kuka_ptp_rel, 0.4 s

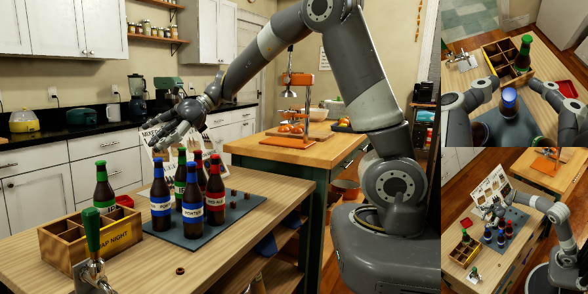R joints 7 17 -29 107 52 73 -42, 657 -121 280, 64 49 -58, 61 -79 1, 44, tips 0 -35 176, 30 125 157, 0 32 178, -30 124 157. Torso joints 670. Base. Camera 279 697 475, 22 -95 -23, -98 -22 -1

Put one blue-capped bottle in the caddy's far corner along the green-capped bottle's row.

PTP_REL {A1 1.24, A2 -1.12, A3 -0.30, A4 3.02, A5 -0.19, A6 0.50, A7 -2.95}
GRIP(44.3)
